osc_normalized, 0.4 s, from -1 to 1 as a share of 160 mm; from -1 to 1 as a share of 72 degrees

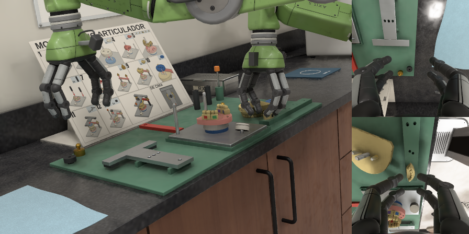R 402 38 45, -1 17 -98, -100 -3 0, 28, tips 19 -22 146, 18 22 147, -18 22 147, -18 -21 146. L 569 421 144, 0 0 -100, -2 100 0, 80, tips 18 48 147, 18 -48 147, -18 -48 147, -18 48 146. Base. Camera -199 929 327, 68 -68 -25, -72 -68 -13

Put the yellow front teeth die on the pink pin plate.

[-0.002, -0.003, -0.040, 0.000, 0.000, 0.000, 0.56, 0.000, 0.000, 0.000, 0.000, 0.000, 0.000, 0.000, 0.000, 0.000, 0.000, 0.000, 0.000, 0.000, 0.000, 0.000, 0.000, 0.000, 0.000, -0.28, 0.000, 0.000, 0.000, 0.000, 0.000, 0.000, 0.000, 0.000, 0.000, 0.000, 0.000, 0.000, 0.000, 0.000, 0.000]
